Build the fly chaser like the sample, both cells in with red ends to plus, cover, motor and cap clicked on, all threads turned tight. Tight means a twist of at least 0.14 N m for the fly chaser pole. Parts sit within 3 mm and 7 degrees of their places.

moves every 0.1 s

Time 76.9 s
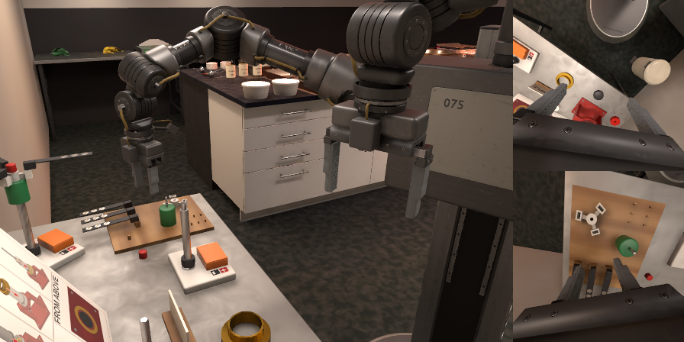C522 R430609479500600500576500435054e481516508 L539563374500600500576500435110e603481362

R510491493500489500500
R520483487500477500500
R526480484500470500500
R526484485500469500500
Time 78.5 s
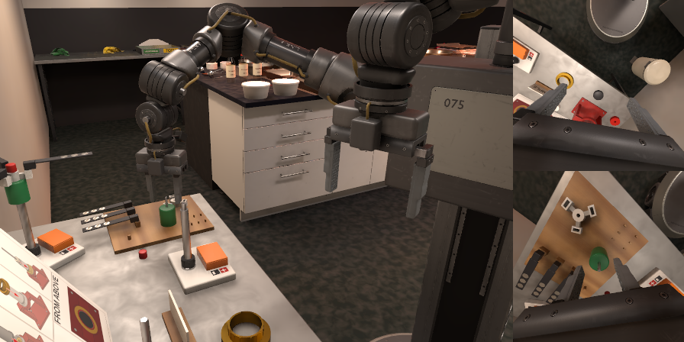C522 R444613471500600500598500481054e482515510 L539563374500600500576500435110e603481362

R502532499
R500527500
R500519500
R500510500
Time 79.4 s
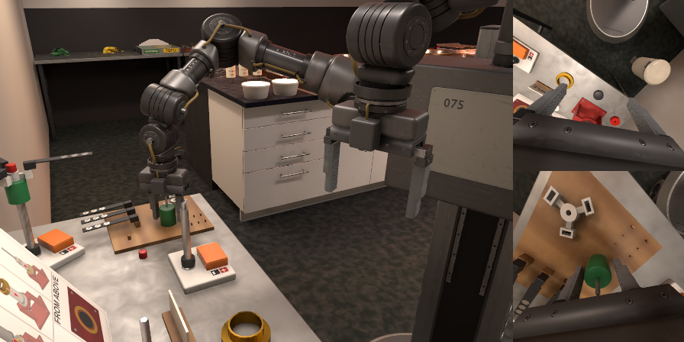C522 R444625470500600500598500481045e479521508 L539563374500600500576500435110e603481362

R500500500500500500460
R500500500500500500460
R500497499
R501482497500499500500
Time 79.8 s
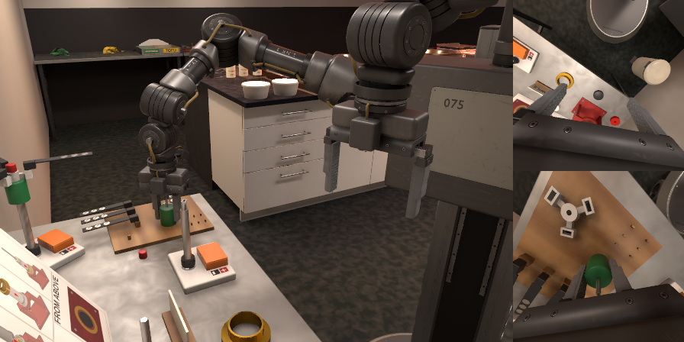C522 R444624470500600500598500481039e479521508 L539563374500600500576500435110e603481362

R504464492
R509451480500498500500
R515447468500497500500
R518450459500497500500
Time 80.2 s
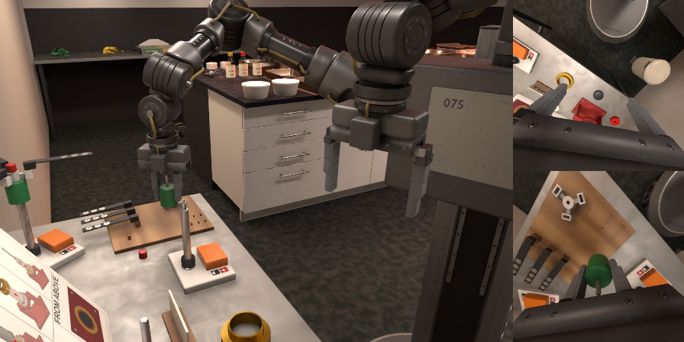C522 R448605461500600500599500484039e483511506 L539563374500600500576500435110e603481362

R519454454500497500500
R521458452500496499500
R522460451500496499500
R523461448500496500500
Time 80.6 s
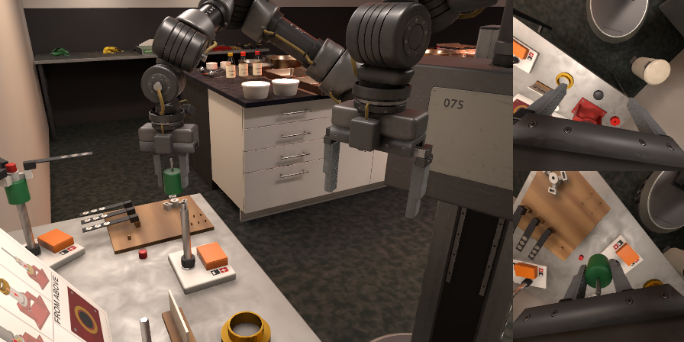C522 R456588441500600500599500489039e486497494 L539563374500600500576500435110e603481362

R522466449500496500500
R520476454e506486466
R516490464e498500475
R508505479499499500500e493508487
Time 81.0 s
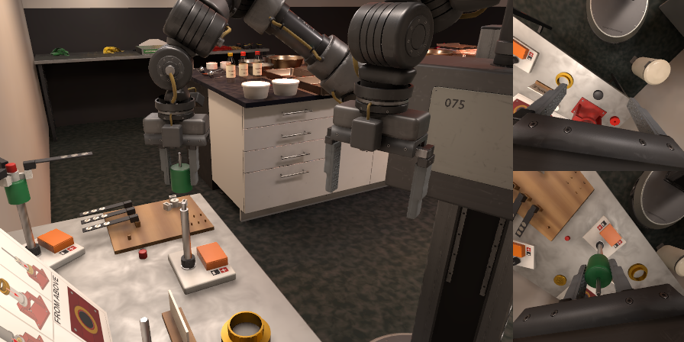C522 R464580423500600501600500492039e489491480 L539563373500600500576500435110e603480362

R502515492
R500514500
R501507501
hold
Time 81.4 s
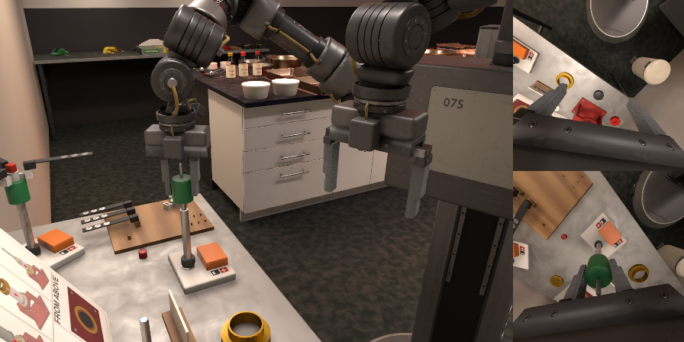C522 R464584423500600500600500493039e486494479 L538563374500600500576500435110e603480362

hold
hold
hold
R500502500
R500504499
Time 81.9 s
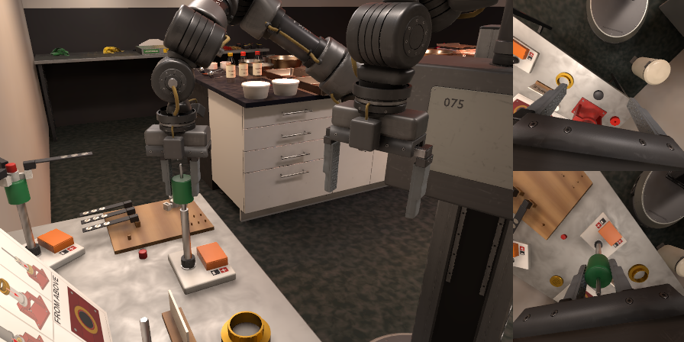C522 R464585423500600500600500493039e486494479 L539563374500600500576500435110e603480362

R500506499501500499500
R500506499
R500507500500500500500
R501509501
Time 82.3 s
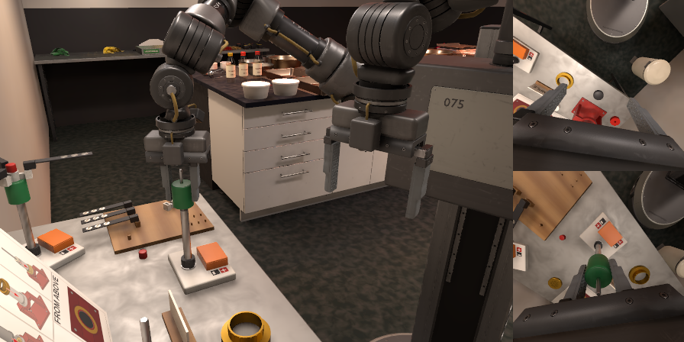C522 R464587422500600501600500493039e485496477 L539563374500600500576500435110e603480362

R500511501
R500512500
R500512500
R500514500
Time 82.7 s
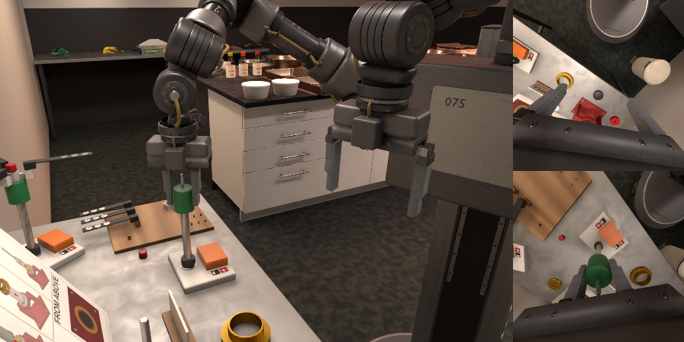C522 R464589423499600500600501493039e484497477 L539563374500600500576500435110e603480362

hold
hold
R500508500
R500502500
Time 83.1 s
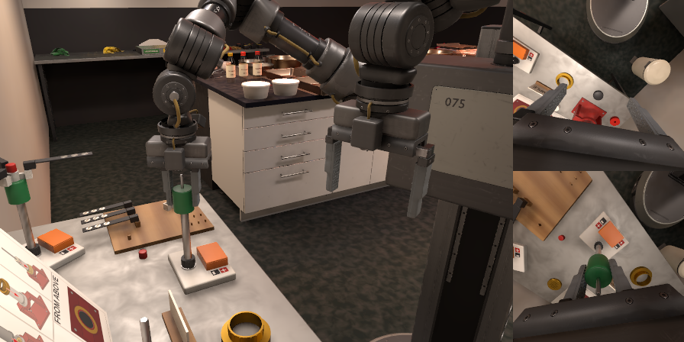C522 R464590422500600500600500493039e484497477 L539563374500600500576500435110e603480362

R500500500
R500498500
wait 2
R501498500500500500515
hold
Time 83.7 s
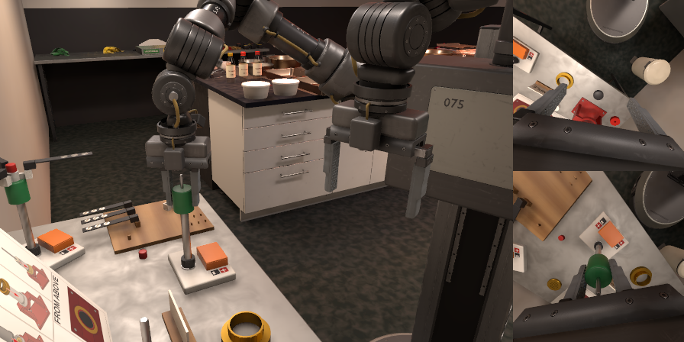C522 R464590423500600500600500493039e485497478 L539563374500600500576500435110e603480362

hold
hold
R500497500
R500485500
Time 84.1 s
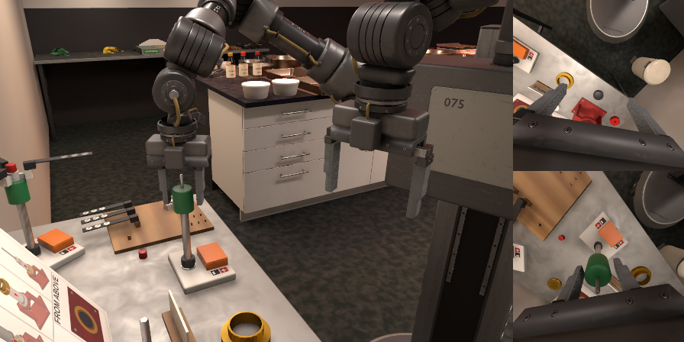C522 R464589422500600500600500493054e485496478 L539563374500600500576500435110e603480362

R500472501
R499470506500498500500
R496477515500496500500
R489494533500491500500
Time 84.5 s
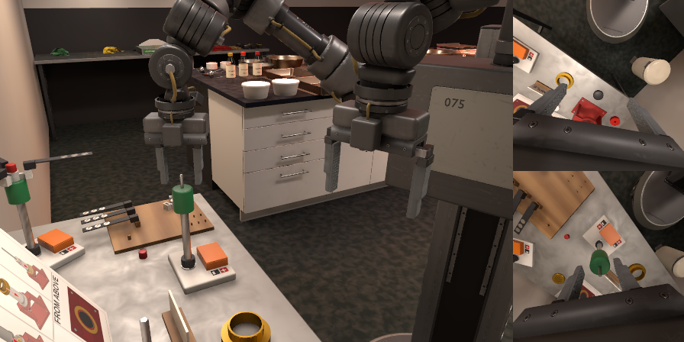C522 R464578425500600500600500495054e489491481 L539563374500600500576500435110e603480362

R483510549500485500500
R481521559501480500500
R481525560501476500500
R482526558500474500500
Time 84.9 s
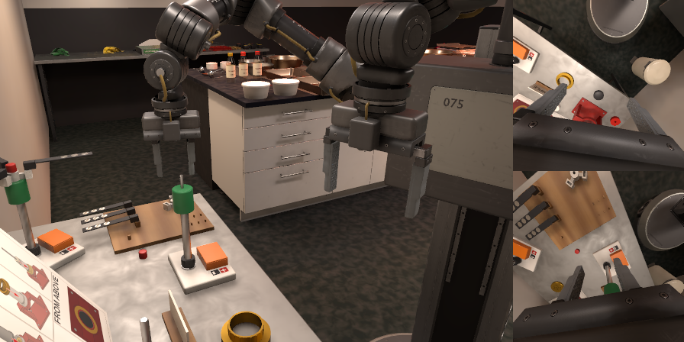C522 R457583444500600500599500517054e488496498 L538563374500600500576500435110e603480362

R483528558500473500500e499526543
R482529558500472500500e500527540
R482531557501473500500
R482533556501475501500
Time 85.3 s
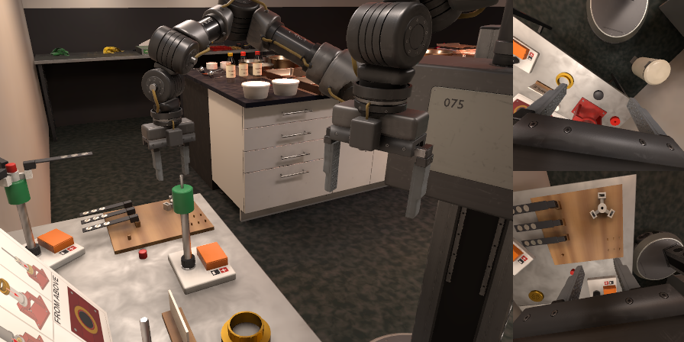C522 R449597471501600500582499557054e488507515 L539563374500600500576500435110e603480362

R483534554501478501500
R486535545500482501500
R489535535500487501500
R493531520501493501500
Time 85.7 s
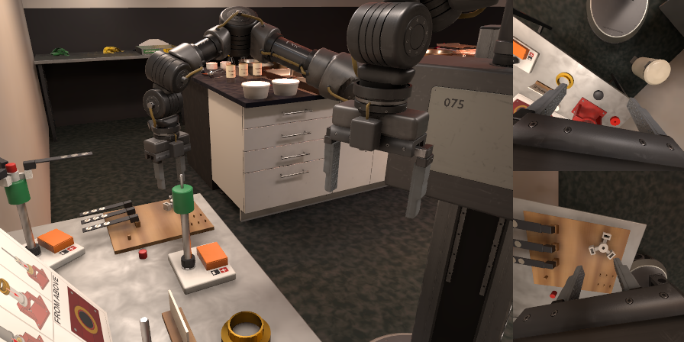C522 R444610489501600499565500576054e488518525 L539563374500600500576500435110e603480362

R497523507
R500514500
R501506499500500500500
hold
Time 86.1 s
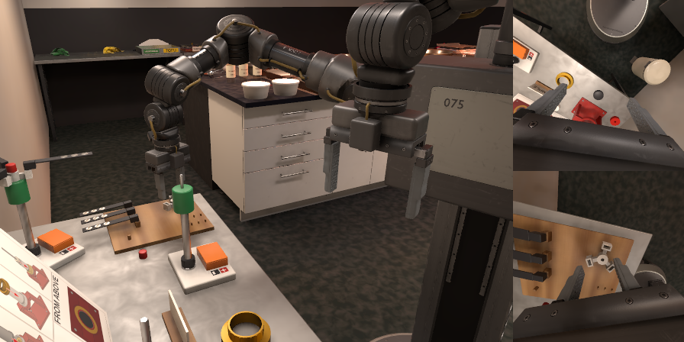C522 R443618492500600500562500578054e487522525 L539563374500600500576500435110e603480362

R500500500
hold
hold
hold
hold
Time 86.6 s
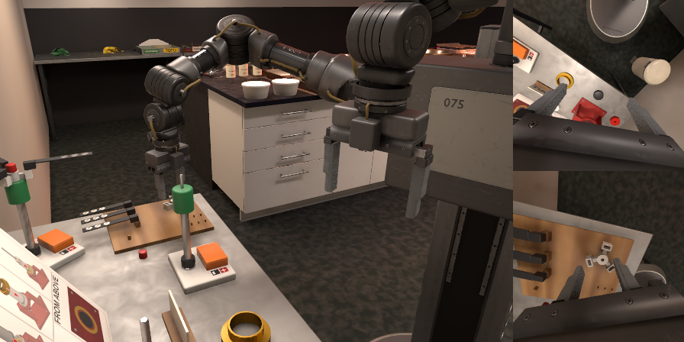C522 R443618492500600500562500578054e487522525 L539563374500600500576500435110e603480362

R499509499
R498518499
R498520499
R499514500
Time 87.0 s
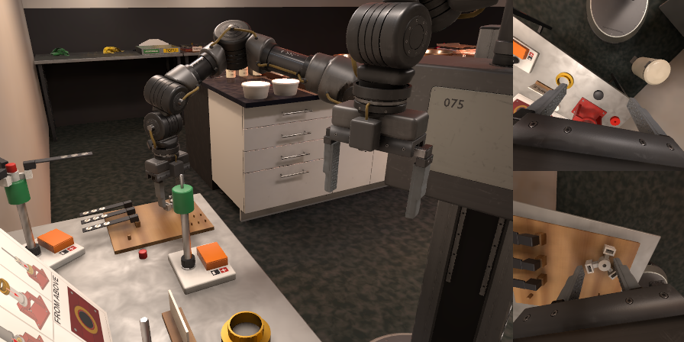C522 R442625491501600500562500578054e485525524 L538563374500600500576500435110e603480362

R500507500
hold
hold
hold
R500500500500500500460
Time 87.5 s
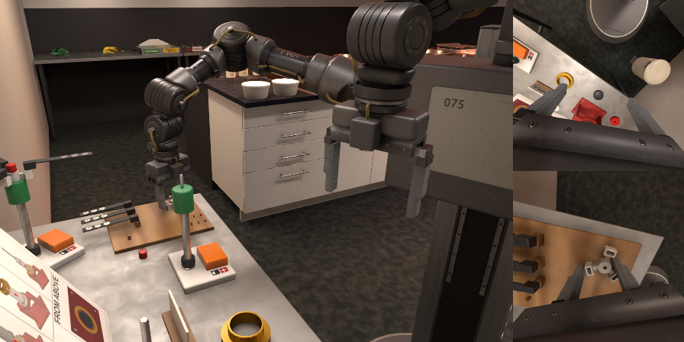C522 R442626492500600500562500578054e485526524 L539563374500600500576500435110e603480362

R500500500500500500460
R500499500500500500460
R501499500500500500490
R501497499500500500490
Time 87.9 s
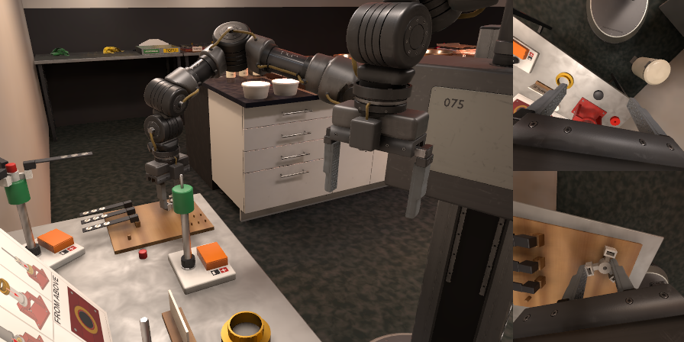C522 R442626492500600500562500578043e485526524 L539563374500600500576500435110e603480362

R501484497500500500490
R502467492
R506454479500499501500
R511451466
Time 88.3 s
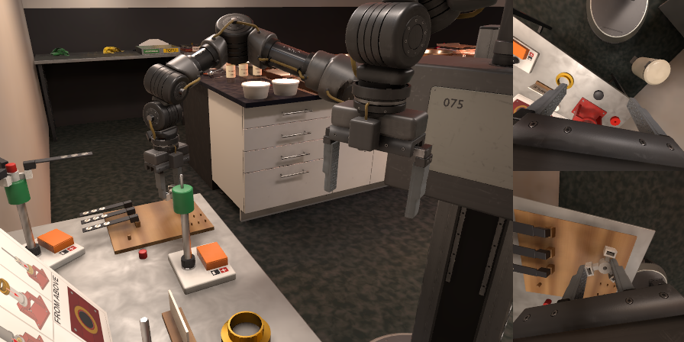C522 R442617489500600500562500578043e487519523 L538563374500600500576500435110e603480362

R513451457501498500500
R514455453
R515458451500498499500
R515459449
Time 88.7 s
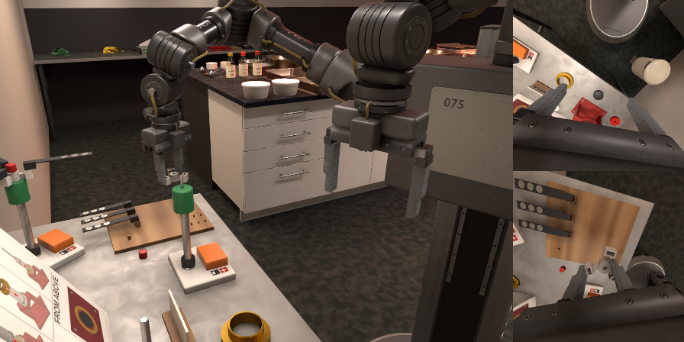C522 R448595469499600501560500580043e488505512 L539563374500600500576500435110e603480362

R516460448499498499500
R516461448
R516462447499498500500
R516463447
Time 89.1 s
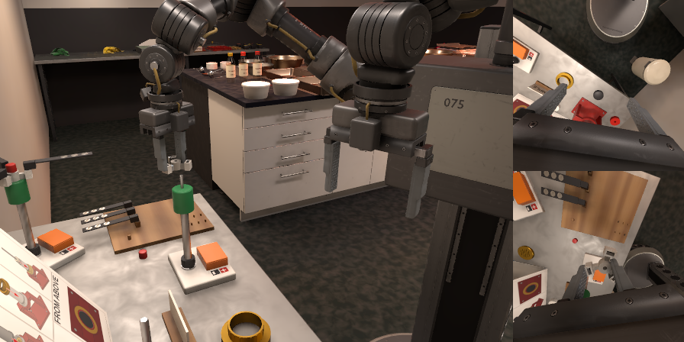C522 R455579448500600500558500581043e490492497 L539563374500600500576500435110e603480362

R516465446500498500500
R515469447
R514477452e504492462
R512487460e499500471
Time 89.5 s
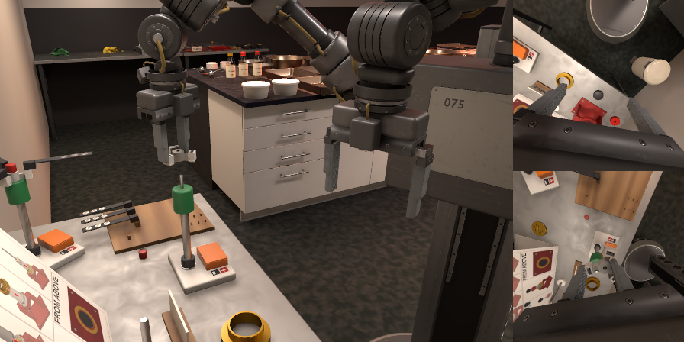C522 R460567428499600501557500582043e494484479 L539563374500600500576500435110e603480362

R506503478499499499500
R502514492
R500514500
R500507501
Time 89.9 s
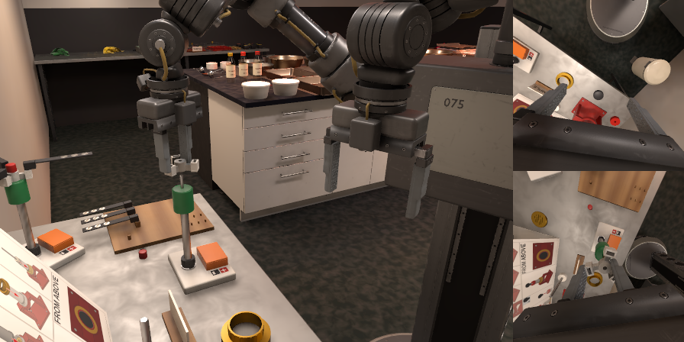C522 R463570420500600500556500583043e492487475 L538563374500600500576500435110e603480362

hold
hold
hold
hold
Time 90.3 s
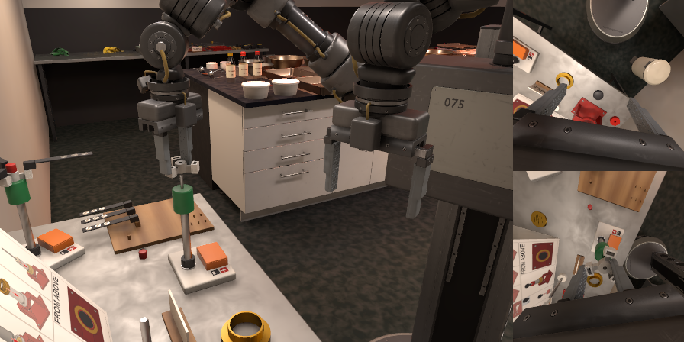C522 R463570420500600500556500583043e492487475 L539563374500600500576500435110e603480362

R499503501
R500505501500501501500
R500506501
R500506500
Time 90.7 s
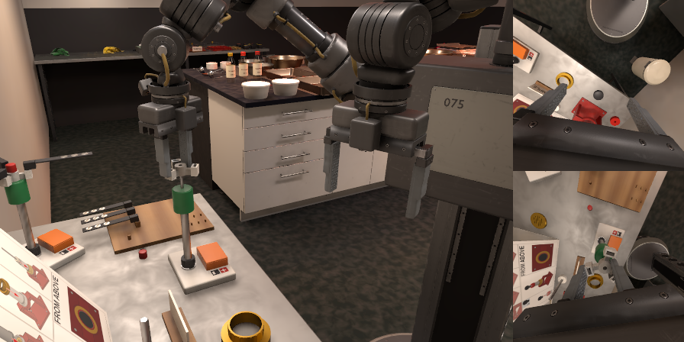C522 R462572420499600500557500582043e491488476 L539563374500600500576500435110e603480362

R500509500
R500511500
R500512500
R501512500
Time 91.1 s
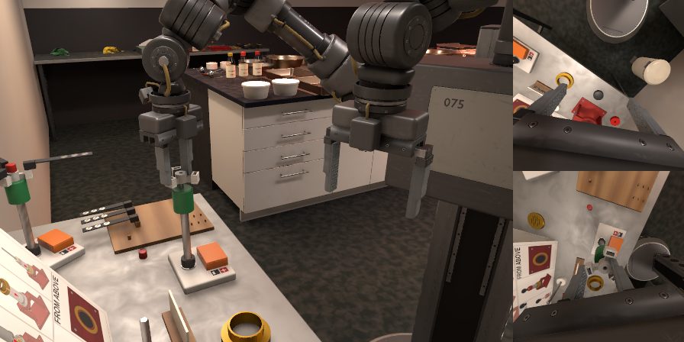C522 R462576420499600500557500582043e489490476 L539563374500600500576500435110e603480362

R501510500
R500506500
R500502500
hold
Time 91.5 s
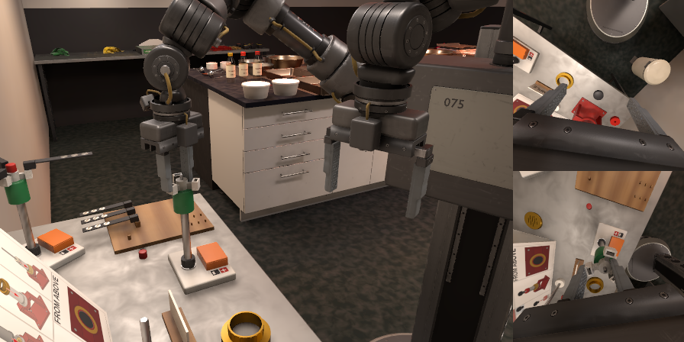C522 R463579420499600500557500582043e488491476 L539563374500600500576500435110e603480362

hold
R500501500500500500510
hold
hold
hold
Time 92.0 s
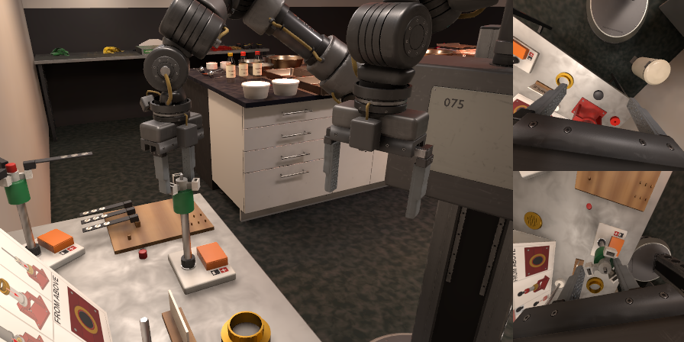C522 R462579420500600500557500582053e488491476 L539563374500600500576500435110e603480362

R500492500
R500479500
R493476505
R482488513500501500500
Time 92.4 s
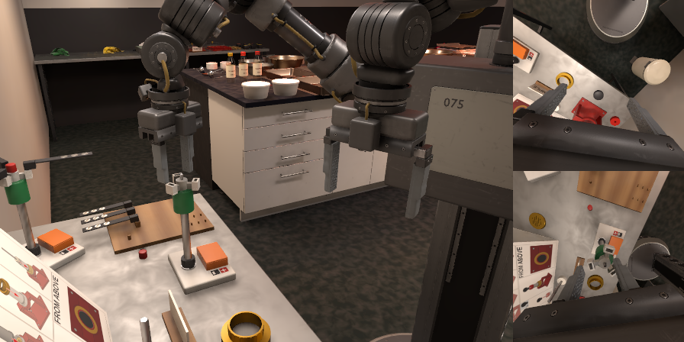C522 R461573421499600500557500582053e491488476 L539563374500600500576500435110e603480362

R469507520500502500500
R460525526500503499500
R458540527500503500500
R463550525500504500500
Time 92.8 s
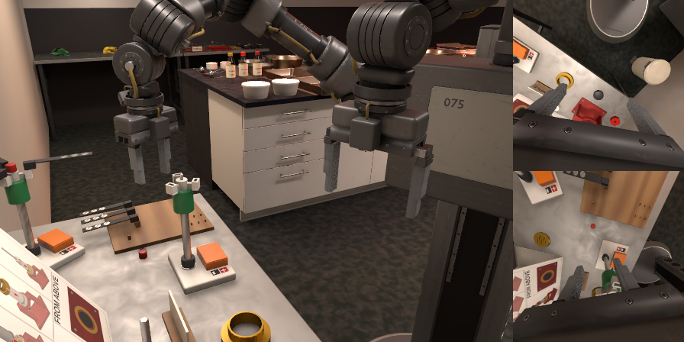C522 R447581431500600500560500580053e486495478 L538563374500600500576500435110e603480362

R471556519500504501500
R479560514500504501500
R486563509500504501500
R493561505500503500500
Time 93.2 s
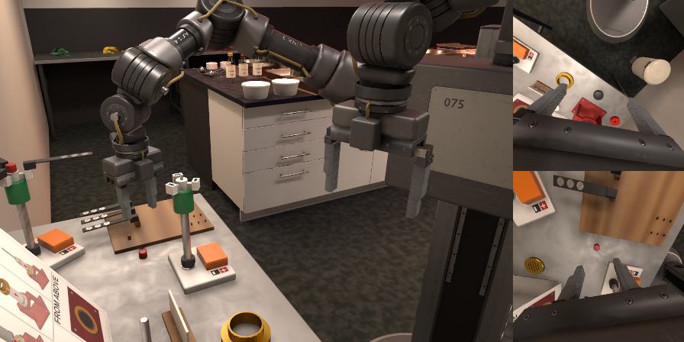C522 R437605437500600500564500577053e478509478 L539563374500600500576500435110e603480362

R497551502500502500500e487533497
R500536500
R501521499
R501510499
